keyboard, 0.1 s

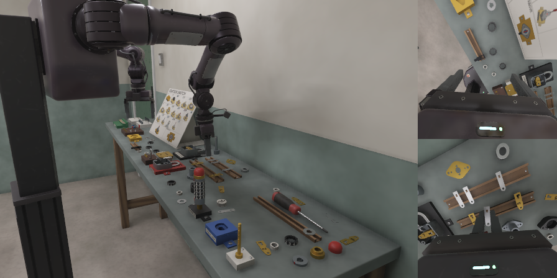R -6 341 1081, 8 100 1, 15 0 -99, 12. L -330 240 1355, 1 100 0, 100 -1 -6, 110. Base. Camera 411, 0 26 97, 100 1 0

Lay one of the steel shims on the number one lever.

R> a18 f1 s1 e7 x4
